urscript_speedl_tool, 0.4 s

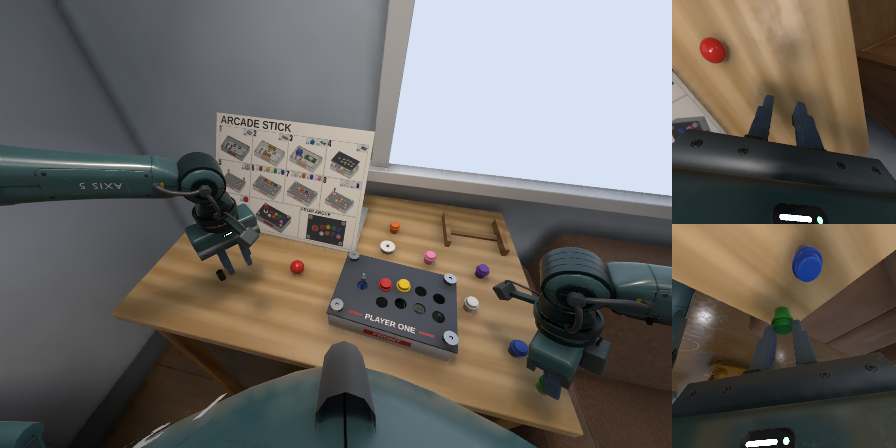R 347 456 116, 26 92 -30, 76 0 65, 22. L -201 421 321, 1 100 0, -78 0 -62, 27. Base. Camera 512, 0 69 72, 100 0 0

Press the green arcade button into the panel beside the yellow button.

speedl(in_tool([0.156, -0.022, -0.161, 0.00, 0.00, 0.00]), a=5) # right
rq_move(219) # right
speedl(in_tool([0.000, 0.000, 0.000, 0.00, 0.00, 0.00]), a=5) # left
rq_move(193) # left
set_base([0.000, 0.000, 0.000])
